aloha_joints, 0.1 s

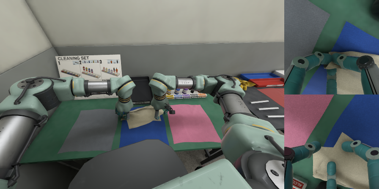R joints 80 47 -83 125 -143 127 136, 403 -232 25, 0 -14 -99, 25 96 -14, 42, tips 0 -30 146, 25 15 147, -25 14 146. L joints 93 6 -101 95 -125 105 13, 456 -20 15, 5 13 -99, 72 -69 -6, 0, tips 0 8 143, 5 -4 142, -8 -5 142. Torso joints 267. Base. Head -17 43. Camera 105 -26 507, 70 -22 -69, -30 -96 0
[1.616, 0.098, -1.760, 1.664, -2.176, 1.832, 0.226, 0.00, 0.000, 0.008, 0.143, 0.005, -0.004, 0.142, -0.008, -0.005, 0.142, 1.390, 0.814, -1.444, 2.173, -2.496, 2.219, 2.376, 0.30, 0.000, -0.030, 0.146, 0.025, 0.015, 0.147, -0.025, 0.014, 0.146, 0.267, 0.000, 0.000, 0.000, -0.300, 0.750]

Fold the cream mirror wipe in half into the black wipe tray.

[1.615, 0.098, -1.760, 1.663, -2.176, 1.832, 0.226, 0.09, 0.000, -0.010, 0.131, -0.016, 0.009, 0.124, 0.014, 0.008, 0.124, 1.391, 0.815, -1.442, 2.158, -2.485, 2.216, 2.362, 0.54, 0.000, -0.046, 0.147, 0.040, 0.023, 0.147, -0.040, 0.023, 0.146, 0.267, 0.000, 0.000, 0.000, -0.302, 0.750]
